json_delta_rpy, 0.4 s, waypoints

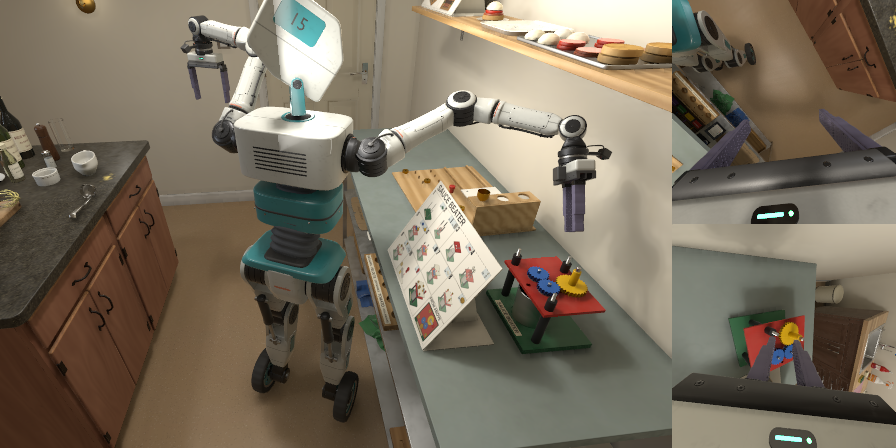R 30 -795 257, -56 -19 -80, -79 -17 59, 32. L 329 501 384, 0 0 -100, 0 100 0, 128. Base. Camera -961 -508 835, 77 29 -56, 35 -94 -1

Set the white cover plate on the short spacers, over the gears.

{"right": {"position": {"x": 24.7, "y": 7.3, "z": 19.2}, "rotation": {"roll": -9.2, "pitch": 24.0, "yaw": -1.5}}, "left": {"position": {"x": 0.0, "y": -0.1, "z": -0.1}}}
